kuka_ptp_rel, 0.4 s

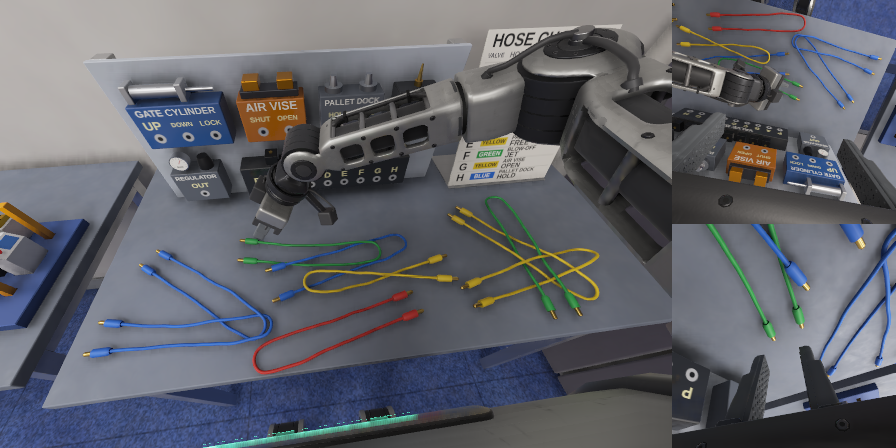R joints 91 12 -110 93 85 -40 9, 437 96 117, 13 48 -87, -96 28 1, 31. L joints 153 17 -123 78 -32 99 -133, 393 94 504, 0 0 -100, 0 100 0, 110. Torso joints 467. Base. Head -7 52. Camera 115 -9 513, 61 -8 -79, -12 -99 0

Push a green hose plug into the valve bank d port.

R: PTP_REL {A1 -6.38, A2 -5.48, A3 0.68, A4 -12.93, A5 2.80, A6 1.01, A7 -8.78}
